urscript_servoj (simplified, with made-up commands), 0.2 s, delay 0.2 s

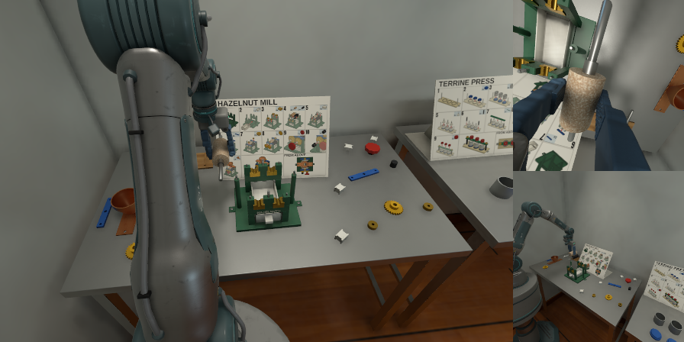R joints 0 26 100 1 53 -2, 579 -1 204, 2 1 -100, -1 100 1, 51. Torso joints 192. Base. Camera -79 -86 713, 74 -6 -67, -10 -100 -2
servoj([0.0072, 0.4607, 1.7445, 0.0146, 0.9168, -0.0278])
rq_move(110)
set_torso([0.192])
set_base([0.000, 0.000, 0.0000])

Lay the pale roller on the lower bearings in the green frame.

servoj([0.1509, 0.3646, 1.9213, 0.0003, 0.8491, -0.1631])
rq_move(138)
